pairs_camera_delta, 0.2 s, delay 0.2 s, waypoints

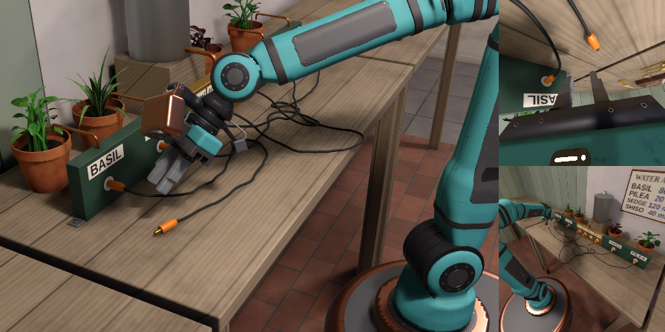R -157 27 1050, -60 80 6, 51 44 -74, 30. Camera 627, 1 -87 -49

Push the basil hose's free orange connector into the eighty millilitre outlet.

position x=+22 y=+9 z=-10 rotation rx=+0.1 ry=-20.0 rz=-12.1
